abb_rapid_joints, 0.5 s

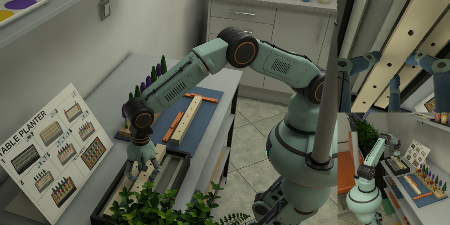R joints -42 50 68 -4 58 44, 462 426 96, 0 0 -100, 100 1 0, 40, tips 0 -30 147, 22 15 146, -23 15 145. Torso joints 309. Base. Camera 80 1215 981, 28 -76 -59, -94 -34 0
MoveAbsJ [-42.2,49.8,68.3,-4.2,58.0,43.9], vmax, fine, tool0;
g_MoveTo 40.5;
Set_thumb [0.0,-30.4,146.6];
Set_index [22.5,15.0,145.7];
Set_middle [-22.7,15.1,145.5];
Set_torso [308.9];
Set_base [0.0,0.0,0.0];

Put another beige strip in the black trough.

MoveAbsJ [-42.1,52.4,68.7,-4.3,54.8,44.0], vmax, fine, tool0;
g_MoveTo 25.6;
Set_thumb [0.0,-22.6,144.5];
Set_index [19.3,9.7,144.4];
Set_middle [-20.7,9.1,144.5];
